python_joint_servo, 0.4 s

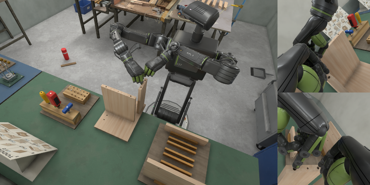R joints 126 76 -109 115 131 -50 -28, 415 -206 1129, 10 32 -94, 48 81 33, 0, tips 21 44 80, 17 47 124, 6 43 75, -10 40 66, -23 38 60. L joints 114 -3 -85 112 56 -79 96, 349 -203 1134, 25 -25 -94, -82 46 -34, 0, tips 21 -44 80, 17 -48 125, 6 -43 74, -10 -40 66, -22 -39 59. Torso joints 414. Base. Camera 991 -1 1778, -60 -22 -77, -41 91 6
right.servo_j([2.192, 1.329, -1.908, 2.009, 2.288, -0.870, -0.482])
right.gripper.move(0.000)
right.move_thumb(0.021, 0.044, 0.080)
right.move_index(0.017, 0.047, 0.124)
right.move_middle(0.006, 0.043, 0.075)
right.move_ring(-0.010, 0.040, 0.066)
right.move_little(-0.023, 0.038, 0.060)
left.servo_j([1.994, -0.055, -1.488, 1.954, 0.979, -1.371, 1.675])
left.gripper.move(0.000)
left.move_thumb(0.021, -0.044, 0.080)
left.move_index(0.017, -0.048, 0.125)
left.move_middle(0.006, -0.043, 0.074)
left.move_ring(-0.010, -0.040, 0.066)
left.move_little(-0.022, -0.039, 0.059)
torso.move(0.414)
base.move(0.000, 0.000, 0.000)

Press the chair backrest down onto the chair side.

right.servo_j([2.178, 1.311, -1.907, 1.991, 2.292, -0.861, -0.493])
right.move_index(0.017, 0.048, 0.125)
right.move_little(-0.022, 0.038, 0.060)
left.servo_j([1.977, -0.031, -1.503, 1.963, 0.962, -1.356, 1.667])
left.move_middle(0.006, -0.044, 0.074)
left.move_ring(-0.010, -0.040, 0.067)
